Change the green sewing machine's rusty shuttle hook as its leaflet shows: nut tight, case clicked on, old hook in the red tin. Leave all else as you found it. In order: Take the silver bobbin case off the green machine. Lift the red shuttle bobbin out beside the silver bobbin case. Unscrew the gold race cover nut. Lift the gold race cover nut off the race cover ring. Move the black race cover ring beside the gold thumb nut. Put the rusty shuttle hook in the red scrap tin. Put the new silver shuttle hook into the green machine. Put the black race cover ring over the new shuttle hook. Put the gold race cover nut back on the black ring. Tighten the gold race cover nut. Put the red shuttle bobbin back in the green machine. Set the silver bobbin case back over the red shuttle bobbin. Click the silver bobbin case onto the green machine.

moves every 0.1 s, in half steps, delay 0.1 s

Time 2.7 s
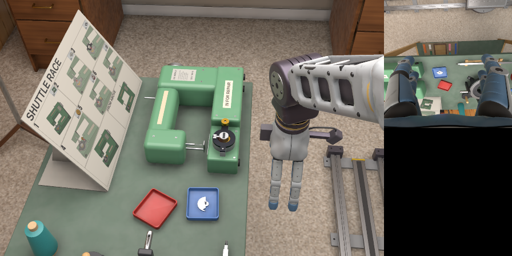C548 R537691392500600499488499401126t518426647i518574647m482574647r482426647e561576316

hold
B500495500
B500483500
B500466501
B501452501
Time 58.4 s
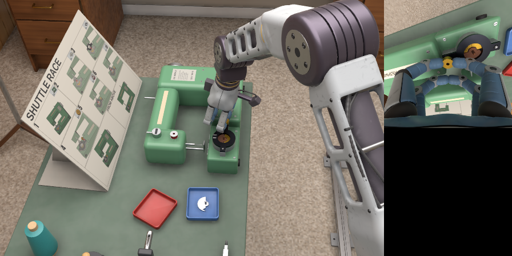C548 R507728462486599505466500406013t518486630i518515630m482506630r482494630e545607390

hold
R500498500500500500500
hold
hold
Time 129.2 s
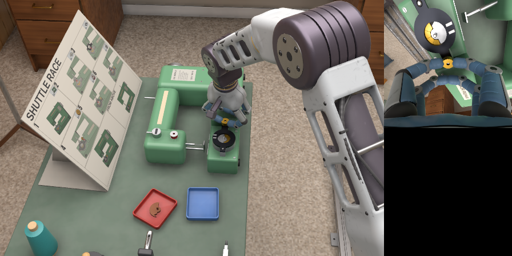C548 R515729464510599511423500564013t518486630i518515631m482505629r482495629e541608389

R508500487500612502500
R506500485500614500500
R504500483500614500500
R500500484500612500500
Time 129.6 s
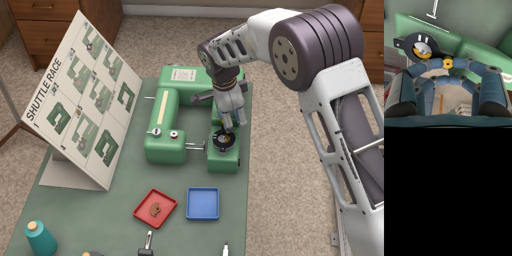C548 R516729460515599501495500600013t518486630i518515631m482505629r482495629e540610391

R496500484500612502500
R492500485500614502500
R490500487498614502500
R488500490498612502500
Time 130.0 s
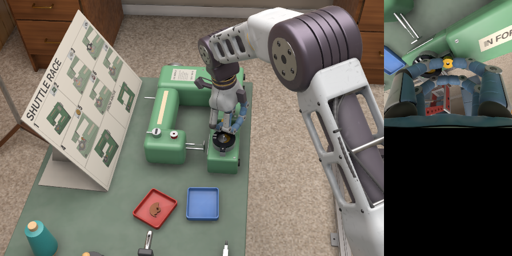C548 R515729456510599489577500564013t518486630i518515631m482505629r482495629e541612393

R487500492500612500500
R485500496500612500500
R484500498500612502500
R484500502500612502500
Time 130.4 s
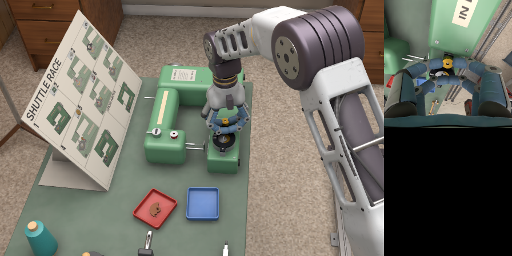C548 R512729455500599485600499499013t518485630i518515630m482505629r482495629e542612393

R485500506500614502500
R487498508500612502500
R489498510500596502500
R493498509500576500500t500507496i500489494m500492495r500509495
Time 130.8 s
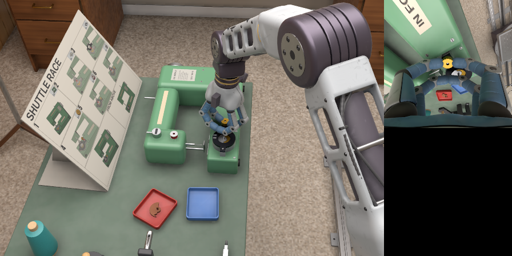C548 R508729457489599490568500427013t518485631i518515631m482505629r482495629e544610393

R497498505500544500500t500503498i500496498m500497498r500504498
R498498502500516500500t500499500i500500501m500500501r500500501
R500498500i500501500m500501500r500499500
R500498500500500500500t500499500
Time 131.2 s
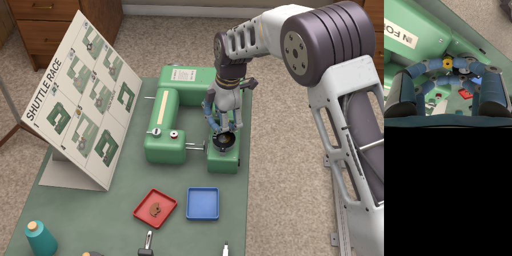C548 R507729458487599493546500411017t518484631i518516631m482507630r482493630e544609392

Ri500501499m500501499r500499499
Rt500498499i500502499m500502499r500498499
R500500500500498500500t500494500i500506499m500508500r500492500
R501500496500476500500t500494500i500507500m500511501r500488501
R505500493500448500500t500497500i500504500m500510501
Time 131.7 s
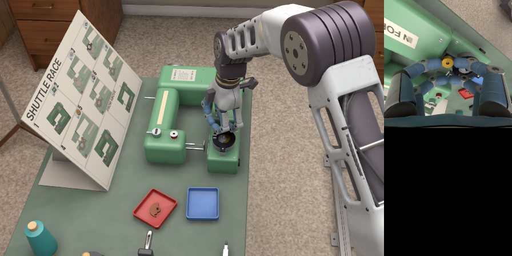C548 R508729457487599492551500414027t518479631i518521630m482513629r482487630e544609392

R509500491500418500500t500501500i500501500
R513500490500398498500i500498500
R515500492500390498500t500502500
R516500496500388500500i500498500
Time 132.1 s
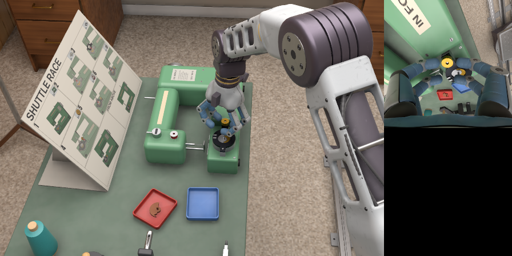C548 R510728456494599486590500457027t518479631i518522630m482519630r482481631e543611393

R516500500500388500500
R516502502500388500500
R515500504500388498500
R513500508502388498500
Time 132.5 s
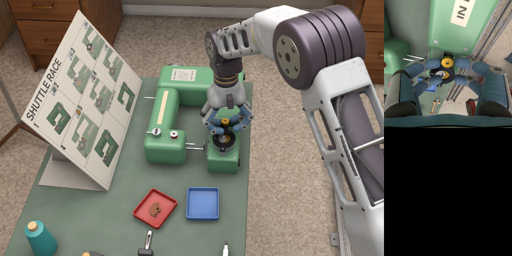C548 R514729456507599486589500546024t518480631i518520630m482519630r482480631e541612393

R512500512502388500500
R512500514500388500500
R508500515500388498500
R502500516500388498500
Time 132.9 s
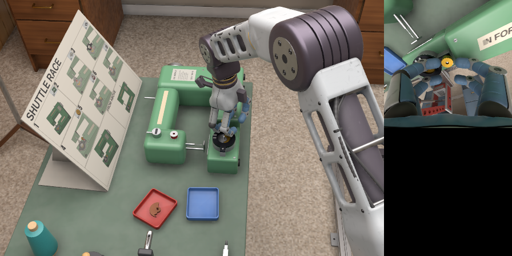C548 R516729458514599494537500593024t518480631i518520630m482519630r482480631e540611392

R498500516502388500500
R496498517502388500500
R494498515500388498500
R490500514500388498500
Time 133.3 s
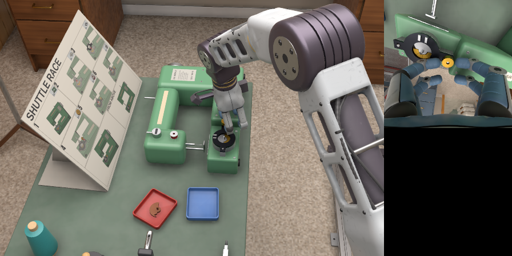C548 R516728462513599507457500590024t518480631i518520630m482519630r482480631e540608390

R487502510500388500500
R487500508500388500500
R487500506502392500500
R484498504502394500500
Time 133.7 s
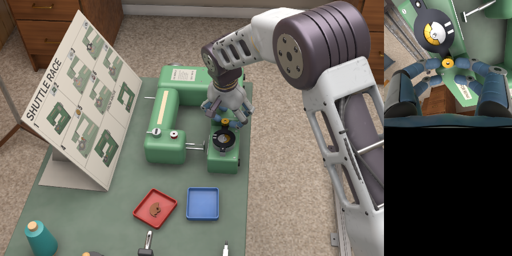C548 R513729465503599515402500522024t518480631i518520630m482519630r482480631e542607388

R484500500500396498500
R486502498500398498500
R487502494500398500500
R489502492500398500500
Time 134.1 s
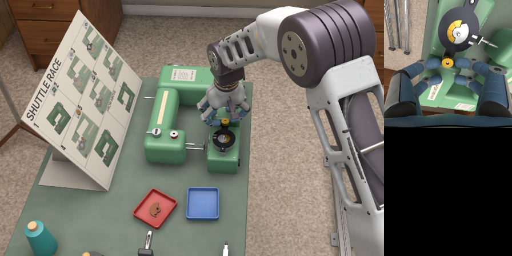C548 R510729464494599514409500458024t518480631i518520630m482519630r482480631e544606389

R488500490500396500500t500503500i500498500m500498500r500503500
R490500487500394500500t500505500i500495500m500496500r500505500
R494500485500398500500r500505500
R496500486500412500500t500504500i500495500m500496500r500505500
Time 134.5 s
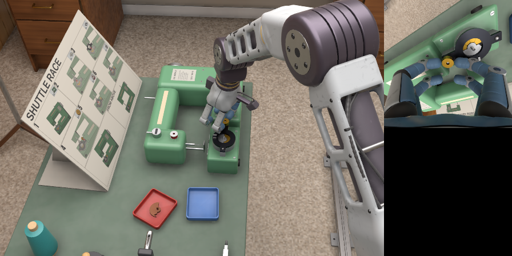C548 R507729462486599505463500407018t518483631i518518630m482517630r482483631e545607390

R499500490500434500500t500498500i500495500m500496501r500505500
R499500496500464500500i500501500m500496501r500505500
Ri500501500m500495501r500505500
Rm500495500r500505500
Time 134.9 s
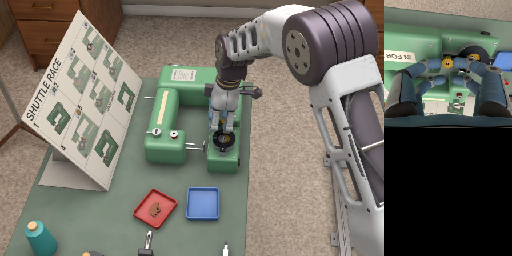C548 R507729460485599499502500400019t518482631i518517631m482512631r482490631e545608391

Rm500494500r500505500
Rm500494500r500505500
Rt500503499i500498499m500498499r500501499
Rt500506498i500493497m500495496r500505496
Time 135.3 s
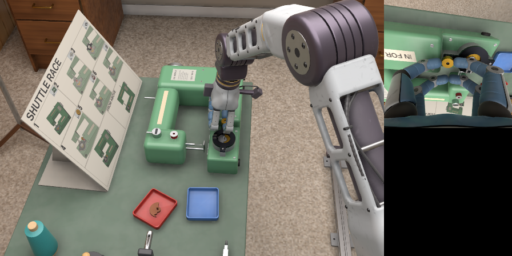C548 R507729460485599499502500400019t518482631i518517631m482507632r482494631e545608391

Rt500509496i500488494m500491493r500509493
R500500500500508500500t500508496i500487493m500489492r500511492
R501500504500532500500t500509496i500486493m500489493r500512493
R501500508500560500500
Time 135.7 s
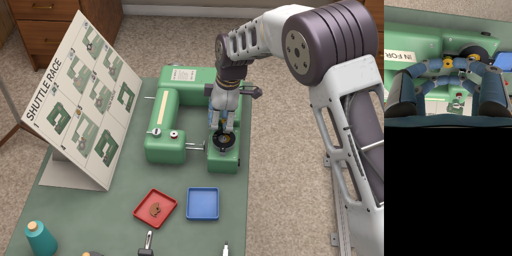C548 R507729460485599500497500400014t518485630i518515630m482506629r482495629e545608391

R504500512500586500500m500489494r500511494
R506500513500602500500
R510500513500606500500
R512500510500606500500
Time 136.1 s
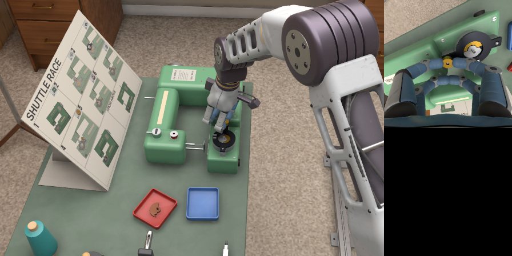C548 R508729463488599509438500422014t518486630i518515630m482506630r482495629e544606389

R513500508500606502500
R515500506500606502500
R515500504500604500500
R516500500500604500500
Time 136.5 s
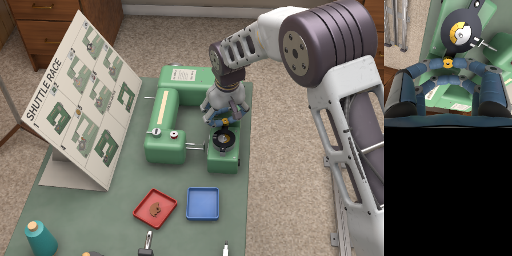C548 R511729465498599515401500487014t518486630i518515631m482506630r482495629e542606389

R516500498500608502500
R515500494500612502500
R515500490500614500500
R512500488498614500500
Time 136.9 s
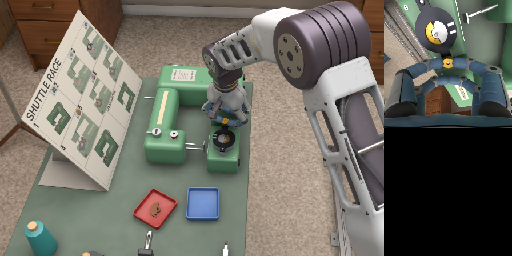C548 R515729464509599512421500561013t518486630i518515631m482506630r482495629e541608389

R510500486498616502500
R506500485500616502500
R504500483500614500500
R500500484500614500500
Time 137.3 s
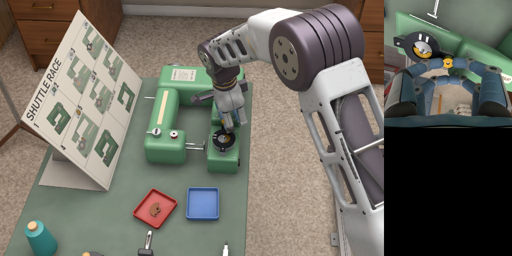C548 R516729460515599501492500600013t518486630i518515631m482506630r482495629e540610391

R496500484500616500500
R492500485500616502500
R490500487500606502500
R491500491498588502500
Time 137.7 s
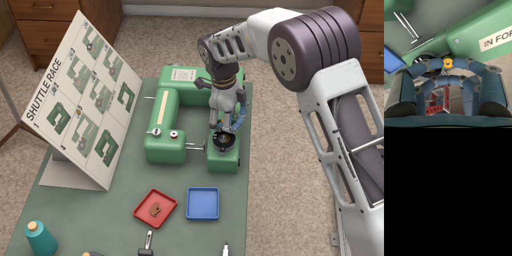C548 R515729457511599490568499573013t518486631i518515631m482506630r482495629e541612393

R493500495498558502500
R498500498500528500500
hold
hold
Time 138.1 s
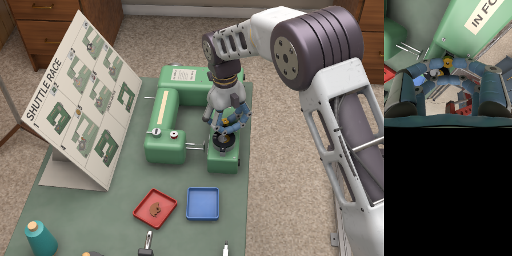C548 R514729456507599486590500544013t518486631i518515631m482506630r482495629e541612393

R498500498500516500500
R496500499500536500500
R493500497500552502500
R492500499500560502500
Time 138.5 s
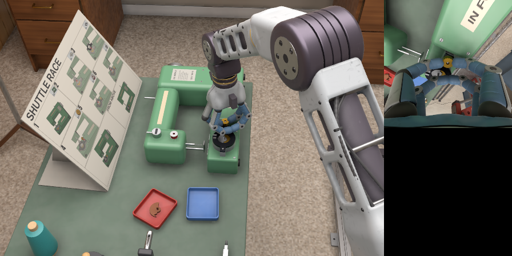C548 R513729455505599486596500529013t518486631i518515631m482506630r482495629e542612393

R492500499500558500500
R494500499500546500500
R496500501500526500500
R500500500
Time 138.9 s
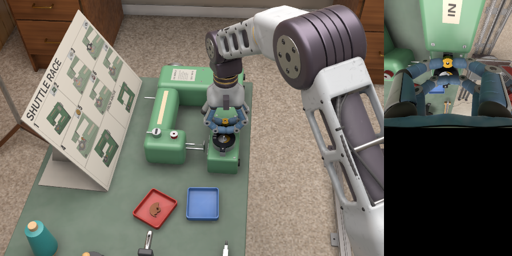C548 R511729455499599485600500493014t518485631i518515631m482506630r482495629e542612393

Rt500509494i500487494
hold
R500500500t500507495i500490495m500491495r500508495
Rt500503499i500497499m500497499r500503499
R500498500t500499500i500500501m500500501r500500501
Ri500501500m500501500r500499500
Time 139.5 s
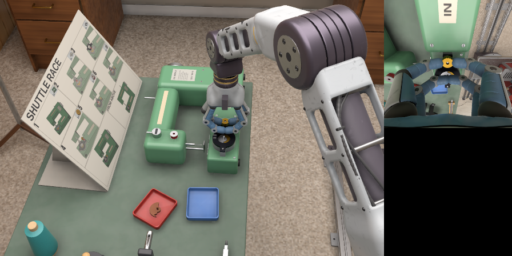C548 R511729455499599485600499492015t518484631i518515631m482507631r482494630e542612393

hold
Rt500499500i500501499m500501499r500499499
Rt500497499i500503499m500503499r500498499
R500498500t500493500i500507499m500508500r500492500
R500486500t500491500i500509500m500513501r500485501
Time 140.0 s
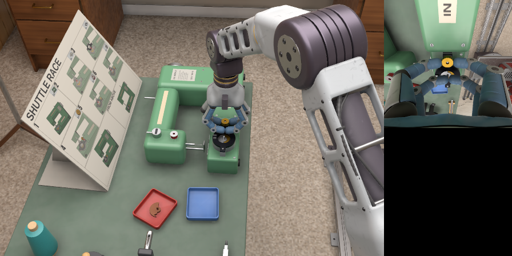C548 R511728455499599485600499491023t518480631i518519630m482511630r482491629e542611393

R498470498t500496500i500506500m500512501
R487466496502490502500t500500499i500502500
R475474494504476501500i500499500r500496500
R454488489506458499500i500498500
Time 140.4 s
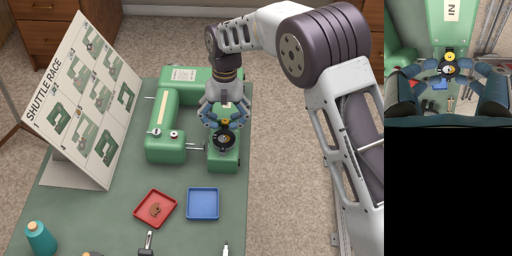C548 R509723455500599487600500499032t518476631i518524631m482522631r482478631e542608390

R435500483508442501500t500501500
R416506480510428502500
R410508479513422504500
R414508482511428506500
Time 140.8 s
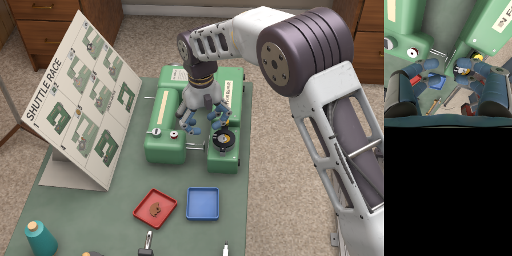C548 R493723451503600495588500547030t518477631i518523631m482522631r482478630e533609386

R431506488509440507500
R452504493505458505500
R471502494503474504500
R486500498502488502500
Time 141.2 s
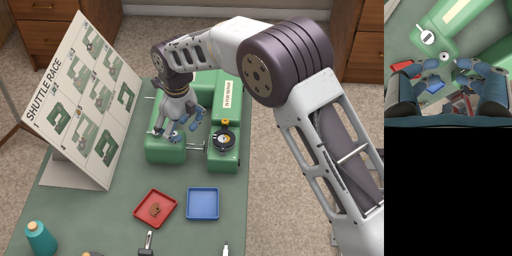C548 R482724449500600499568500573029t518477631i518523631m482522631r482478630e528610384

hold
R500500500
hold
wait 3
R502512498
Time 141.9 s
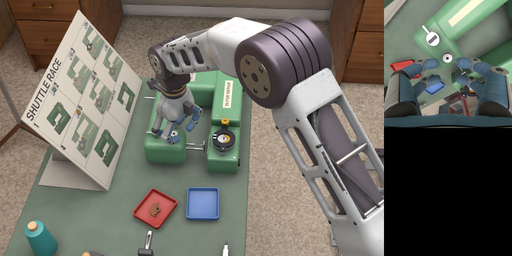C548 R481724449500600500567500574029t518477631i518523631m482522631r482478630e527610384

R502524498
R500528498
R500524498t500502500i500498500m500498500r500502500
R500520500t500505500i500495500m500495500r500505500
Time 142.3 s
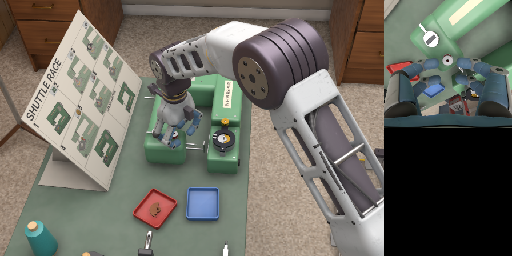C548 R481729449500600500567500574029t518478630i518522631m482522631r482478630e526612385

R500514500m500495500
Ri500495500m500496500r500504500
R500502500t500499499i500498499m500498499r500502499
Rt500501499i500495498m500495498r500505498
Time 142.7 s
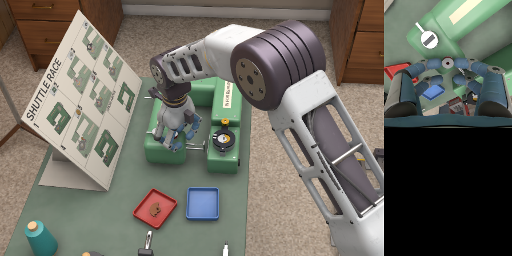C548 R481731449500600500567500574020t518482630i518517630m482517631r482483630e526613386

Rt500501500i500497500m500497500r500503500
Rt500504501i500496501m500496501r500504501
Rt500500501i500500501m500500501r500499501
R500502500t500502499i500496498m500497498r500503499
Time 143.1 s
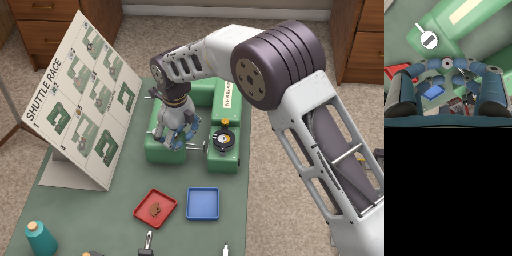C548 R481731449500600500567500574017t518483631i518516631m482514631r482486630e526613386

Rt500505497i500492495m500494496r500506496
Rt500506496i500490494m500492495r500509495
hold
Rt500508497i500489495m500494498r500505498
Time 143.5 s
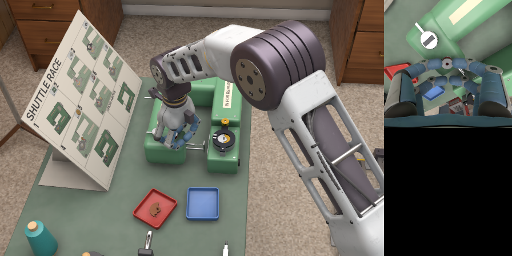C548 R481731449500600500567500574015t518483630i518515630m482507626r482493626e526613386

hold
hold
Ri500488495
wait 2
R502482500
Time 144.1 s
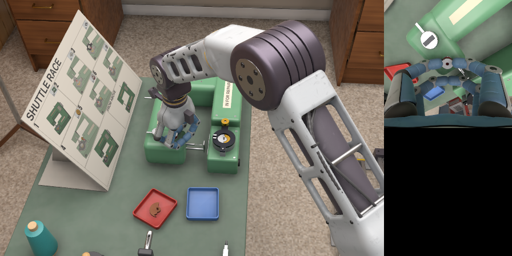C548 R481731449500600500567500574015t518484630i518515630m482506627r482493627e526613386

R506464499
R524462496
R547476493
R583488490
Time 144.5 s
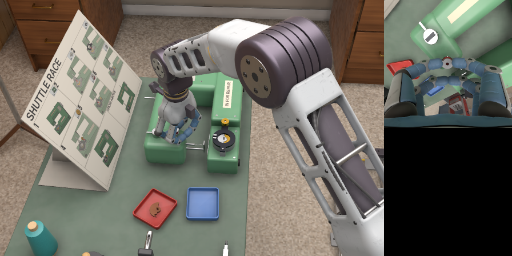C548 R485725448500600500567500574015t518484631i518515631m482506627r482493627e530608383

R609498486
R615502485
R603502487
R575502491
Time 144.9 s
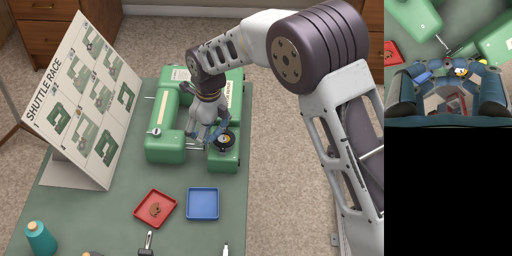C548 R506725445499600500567500574015t518484631i518515631m482506627r482493627e542600381

R548500495
R520500497
R506500499
hold
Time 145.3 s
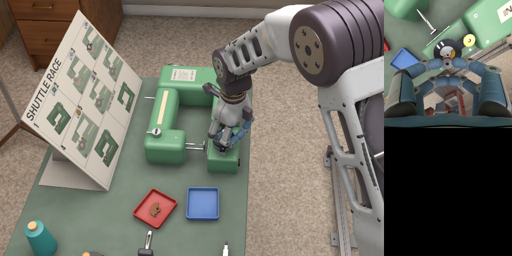C548 R515725444500600500567500574015t518484631i518515631m482506627r482493627e545598380

R500500500
hold
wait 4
R495506505
R491514509
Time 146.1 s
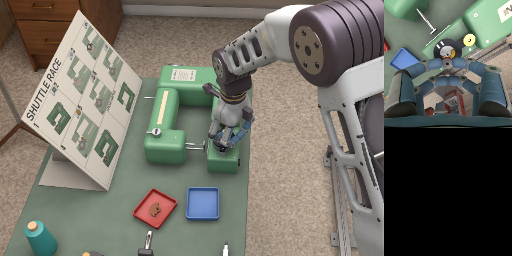C548 R515725444500600500567500574015t518484631i518515631m482506627r482493627e545598381

R493516507
R498514502
R500510500
R500510500
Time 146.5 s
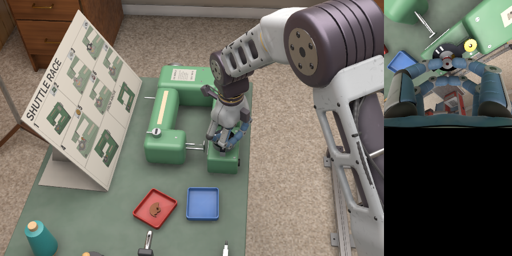C548 R514728445500600500567500574015t518484631i518515631m482506627r482493627e544600383

R500506500t501506497i500489494m500499499r500502500
Rt501505498i500491495m500500501r500500501
hold
Rt500503499i500494497m500502501r500498501
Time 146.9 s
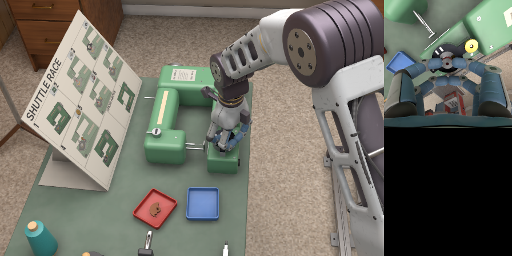C548 R514729445500600500567500574015t519484631i518515631m482507628r482493628e544601383

R500502500
R500506500
R500512500
hold
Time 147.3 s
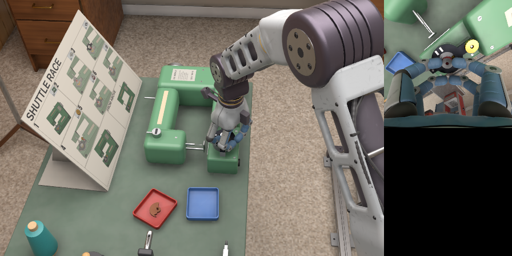C548 R514730445500600500567500574015t519483631i518515631m482508628r482491628e543601384

hold
Ri500493496
hold
Ri500495498
Rt500501499i500498499
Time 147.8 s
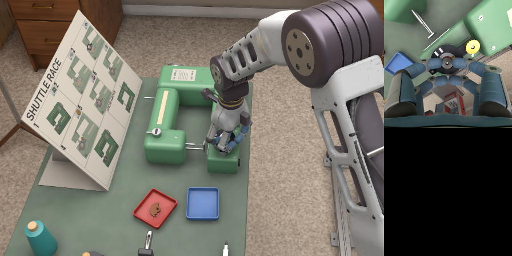C548 R514730445500600500567500574016t519483631i518515631m482508628r482491628e543601384

Rt500499500i500501500
R500500500m500501500r500499500
Rt500499500i500501500m500502500r500498500
Rt500499500i500501500r500498500
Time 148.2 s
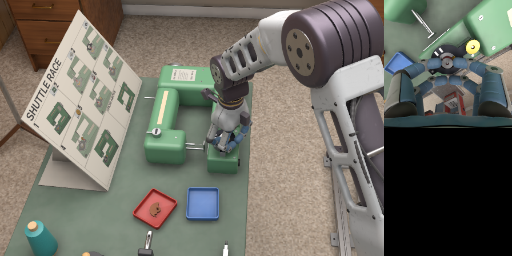C548 R514730445500600500567500574018t519482631i518516631m482509628r482490628e543601384

Rt500496500i500503500m500504500r500496500
R500496500t500493501i500506500m500509501r500491501
R498482500t500494500i500506500m500511502r500490502
R496466501t500502500i500499500m500505502r500496502
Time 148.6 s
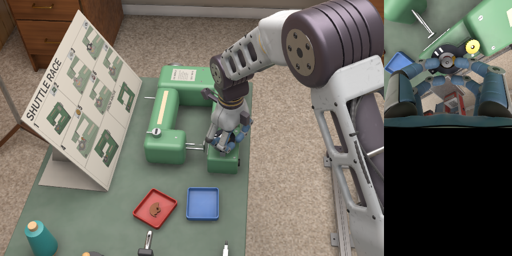C548 R514729445500600500567500574029t519476632i518521631m482517629r482483629e544601383

R478466501t500501499i500500499m500504501r500496501
R456474504i500501500m500504501r500496501
R424488507i500503500
R399496511
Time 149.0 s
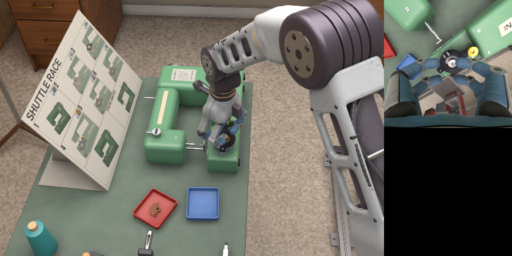C548 R505723446500600500567500574029t519477630i518522631m482522631r482478631e540601381

R381504514
R379502514
R389502513
R404502510
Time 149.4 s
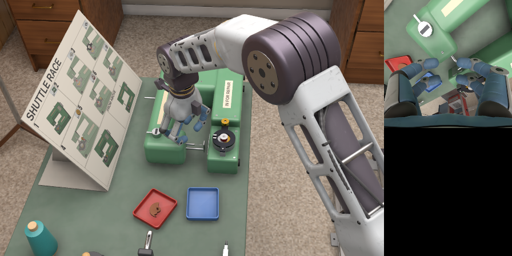C548 R478724450501600500567500574030t519477631i518523631m482523631r482477631e527611384

R434502508
R458500504
R482500503
hold
